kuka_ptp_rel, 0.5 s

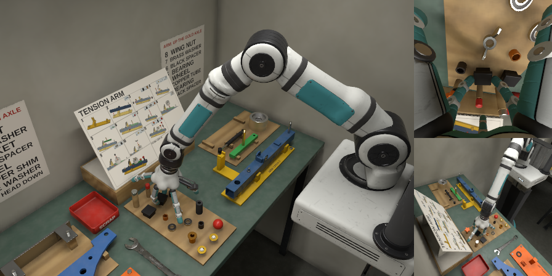R joints -23 53 96 -4 19 -26, 616 231 40, 20 6 -98, 59 79 17, 158, tips 0 -119 127, 117 -38 125, 16 20 152, -69 95 129, -24 -9 152. Torso joints 834. Base. Camera -17 802 953, 49 -62 -61, -78 -63 2

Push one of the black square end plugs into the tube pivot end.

PTP_REL {A1 0.01, A2 -5.15, A3 2.00, A4 0.51, A5 3.14, A6 -0.55}
GRIP(143.8)
